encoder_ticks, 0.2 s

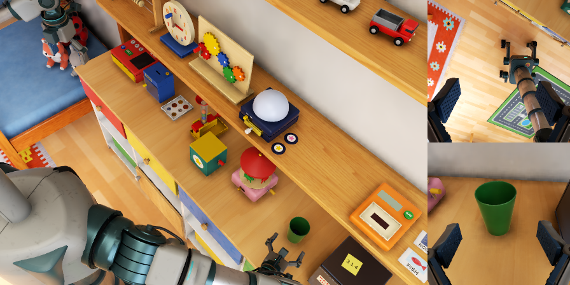R joints 32 71 -106 87 -60 -63 -20, 371 -552 97, 92 -25 -31, -26 -96 0, 96. L joints 108 49 -83 94 104 -109 49, 479 266 562, 0 0 -100, 0 -100 0, 96. Torso joints 502. Base. Camera -153 -457 1365, 53 20 -82, 39 -92 2
2409,2859,840,3035,1369,1329,1819,96,3275,2602,1106,3118,3230,805,2601,96,502,0,0,2048

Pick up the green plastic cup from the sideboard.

2416,2812,852,2955,1372,1364,1842,96,3275,2602,1106,3118,3230,805,2601,96,502,0,0,2048
